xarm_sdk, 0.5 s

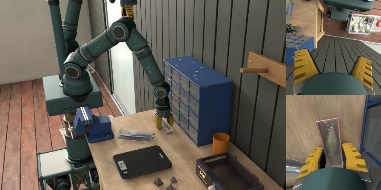R 426 -488 20, 5 0 -100, 100 1 5, 38. L 387 -72 490, 0 0 -100, 0 100 0, 87. Camera -93 -1749 823, 28 86 -42, 94 -33 -4
right.set_servo_cartesian([425.6, -488.0, 20.1, 177.4, -0.1, 90.5])
right.set_gripper_position(372)
left.set_servo_cartesian([386.6, -72.0, 490.3, 180.0, 0.0, -180.0])
left.set_gripper_position(848)

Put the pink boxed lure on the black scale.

right.set_servo_cartesian([382.5, -530.0, 85.8, 177.3, 0.0, 90.6])
right.set_gripper_position(30)
left.set_servo_cartesian([386.7, -72.1, 490.4, 180.0, 0.0, -180.0])
